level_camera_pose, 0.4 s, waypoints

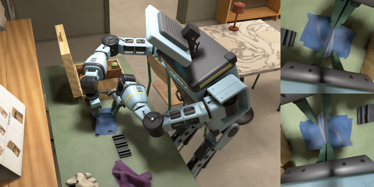R -192 1123 1231, 14 99 4, 36 -1 -93, 2. L -108 1136 1262, -34 93 -14, -37 0 93, 28. Base. Camera 1192, 2 62 78, 100 -3 0
R452781558514599504536499407002 L473784565466593486463500593028 B500500500

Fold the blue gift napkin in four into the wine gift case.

R452781558514599504536499407006 L472786564466593486463500593051
